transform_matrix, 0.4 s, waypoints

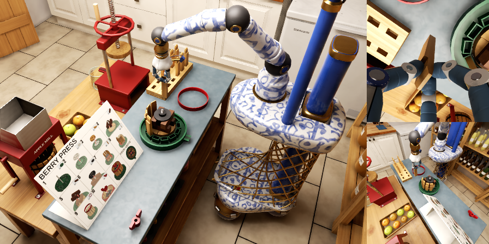R 532 179 207, 2 -10 -99, -4 99 -10, 6, tips 0 -14 147, 8 6 145, -7 5 145. Base. Camera -34 1184 1164, 28 -61 -74, -90 -43 1
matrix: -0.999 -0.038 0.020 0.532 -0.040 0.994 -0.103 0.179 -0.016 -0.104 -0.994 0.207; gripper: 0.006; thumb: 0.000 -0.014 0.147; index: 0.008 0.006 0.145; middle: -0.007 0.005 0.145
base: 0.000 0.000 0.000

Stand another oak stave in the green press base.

matrix: -0.863 -0.501 0.061 0.507 -0.504 0.860 -0.079 0.255 -0.013 -0.099 -0.995 0.186; gripper: 0.000; thumb: 0.000 -0.003 0.141; index: 0.009 0.000 0.143; middle: -0.005 -0.003 0.142
